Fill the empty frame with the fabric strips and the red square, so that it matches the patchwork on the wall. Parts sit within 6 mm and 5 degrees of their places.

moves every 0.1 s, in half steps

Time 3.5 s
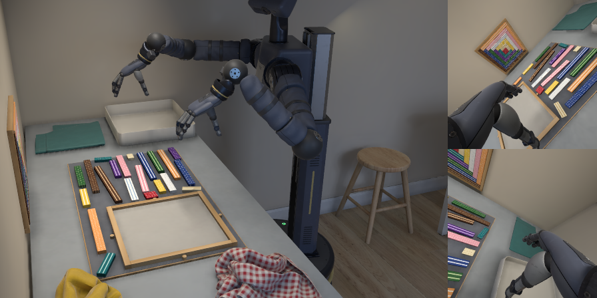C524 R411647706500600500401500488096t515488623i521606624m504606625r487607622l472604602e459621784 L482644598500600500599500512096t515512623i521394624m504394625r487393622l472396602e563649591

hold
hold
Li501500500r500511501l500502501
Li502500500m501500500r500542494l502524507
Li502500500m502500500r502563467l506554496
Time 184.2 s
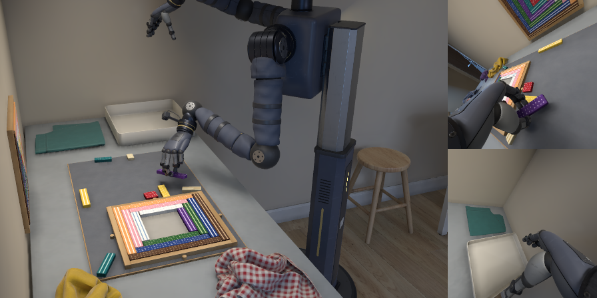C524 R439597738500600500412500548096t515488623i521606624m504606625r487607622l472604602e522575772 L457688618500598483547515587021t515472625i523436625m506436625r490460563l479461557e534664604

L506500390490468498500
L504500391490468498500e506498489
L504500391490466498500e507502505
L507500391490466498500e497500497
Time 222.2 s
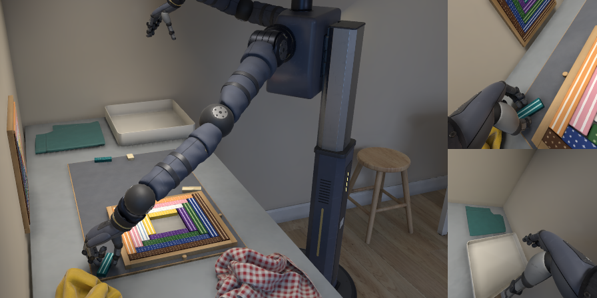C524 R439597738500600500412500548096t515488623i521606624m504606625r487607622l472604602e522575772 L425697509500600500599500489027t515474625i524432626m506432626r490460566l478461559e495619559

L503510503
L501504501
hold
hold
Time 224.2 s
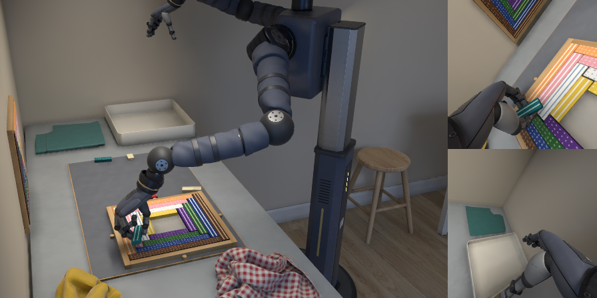C524 R439596738500600500412500548096t515488623i521606624m504606625r487607622l472604602e522575772 L443688531517598492598484513021t515472624i524436625m507436626r490460563l479461557e534620549

L560500581494478481500
L561500580494478481500e539530519
L562502581495478480500e533536524
L561506580497478481500
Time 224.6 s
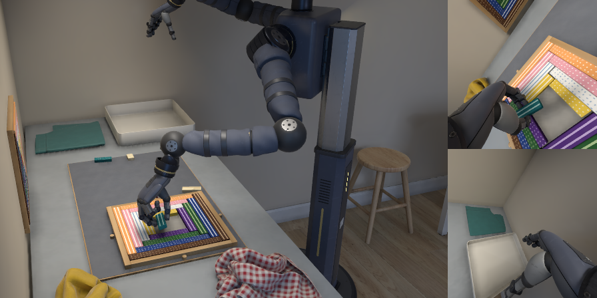C524 R439596738500600500412500548096t515488623i521606624m504606625r487607622l472604602e522575772 L457688548531595491592472529021t515472624i524436625m507436626r490460563l479461557e543626553

L554506572497480481500t501496500m500502499r500499499
L542506556498482483500
L528502537499488487500
L513502518500494492500
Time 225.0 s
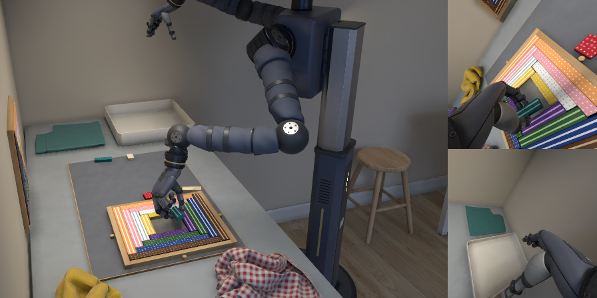C524 R439597738500600500412500548096t515488623i521606624m504606625r487607622l472604602e522575772 L466689558541591493585465540021t515472625i524436625m507436625r490459562l479461557e545629555

hold
hold
hold
L499510501499498499500
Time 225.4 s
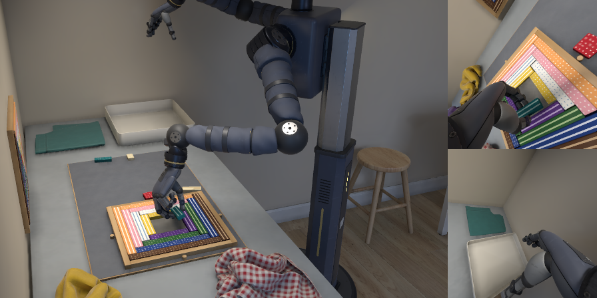C524 R439597738500600500412500548096t515488623i521606624m504606625r487607622l472604602e522575772 L466689558542590494584464540021t515472625i524436625m507436625r490459562l479461557e545629555

L497520503497496497500
L497522503497496497500
L499520501
L500512500
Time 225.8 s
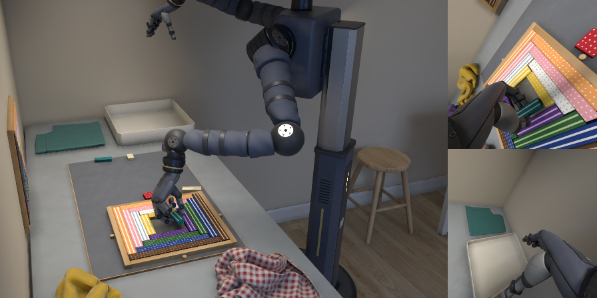C524 R439597738500600500412500548096t515488623i521606624m504606625r487607622l472604602e522575772 L465694559544590493582463543021t515472625i524436625m507436625r490459562l479461557e543630556

L501506501501500501500
L501504499514500506500
L502506496526500511500
L505506493528500513500
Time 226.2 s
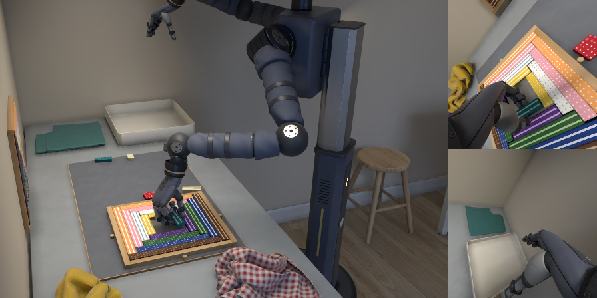C524 R439597738500600500412500548096t515488623i521606624m504606625r487607622l472604602e522575772 L465695559539592505584462538021t515472625i524436625m507436625r490459562l479461557e546631557

L503504494522500510500t501497499m500501500
L500500497512500505500t500499500i500501500
Lt500501500i500499500m500499500
L500498500t500502500i500498500m500498500
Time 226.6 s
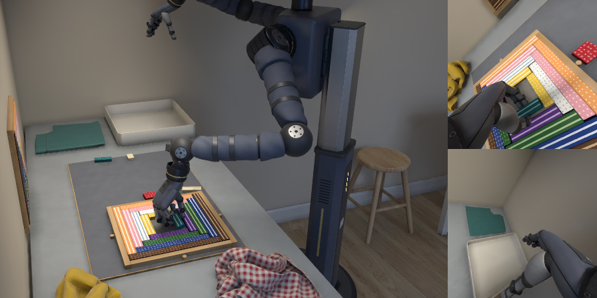C524 R439597738500600500412500548096t515488623i521606624m504606625r487607622l472604602e522575772 L465695558536593512586462535023t515473625i524435626m507435626r490459562l479461557e549632558

Lt500503500i500496500m500496500
Lt500504500i500495500m500495500
Lr500500502l500500501
Ll500500502
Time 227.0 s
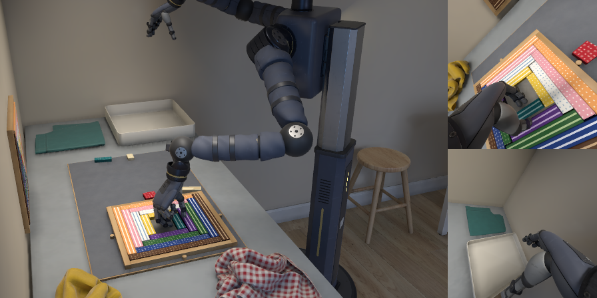C524 R439596738500600500412500548096t515488623i521606624m504606625r487607622l472604602e522575772 L465695558536593512586462535032t515477625i524430626m507430626r490459563l479461557e549632558

Lr500500502
Lt500500499r500500502l500500502
L501500501
L508500503
L517500507
